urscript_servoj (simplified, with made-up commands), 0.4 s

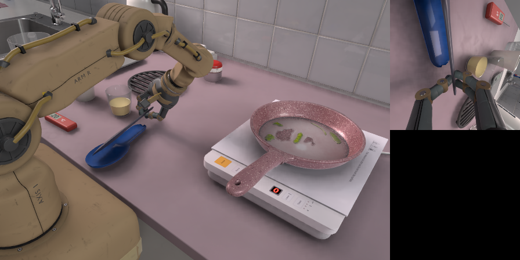R joints -4 68 58 23 78 -142, 447 176 37, -10 64 -76, -14 75 65, 0, tips 0 -9 121, 10 4 121, -10 4 122. Torso joints 513. Camera -20 -359 451, 65 52 -55, 64 -77 3
servoj([-0.0715, 1.1891, 1.0164, 0.4022, 1.3609, -2.4804])
rq_move(255)
set_thumb([0.000, -0.009, 0.121])
set_index([0.010, 0.004, 0.121])
set_middle([-0.010, 0.004, 0.122])
set_torso([0.513])

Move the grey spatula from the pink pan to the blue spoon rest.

servoj([-0.0727, 1.2177, 1.0059, 0.4105, 1.3426, -2.4936])
set_thumb([0.000, 0.012, 0.109])
set_index([0.010, -0.018, 0.106])
set_middle([-0.010, -0.017, 0.110])
